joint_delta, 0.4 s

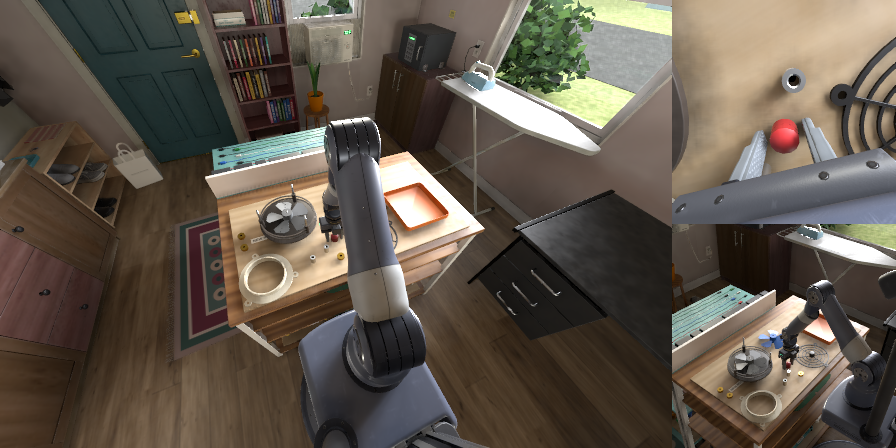R joints 9 58 89 0 33 0, 507 -68 26, 0 0 -100, -15 -99 0, 47. Torso joints 578. Base. Head -22 52. Camera 11 125 796, 57 -23 -79, -37 -93 0

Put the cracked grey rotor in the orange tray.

R500427514500559500500 E501499
